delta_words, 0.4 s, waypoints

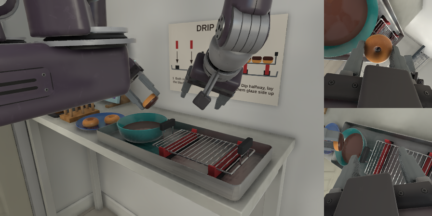R 91 137 533, -14 65 75, 93 34 -12, 75. L -46 168 649, 67 71 -24, 73 -68 3, 49. Base. Camera 298, -1 29 96, 100 4 0

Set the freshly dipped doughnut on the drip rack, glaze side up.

R left 40 up 9 away 31 tipaway 20 ccw 15 tipleft 9 L right 11 up 25 near 11 tipnear 16 cw 8 tipright 20 close 1 B500500500
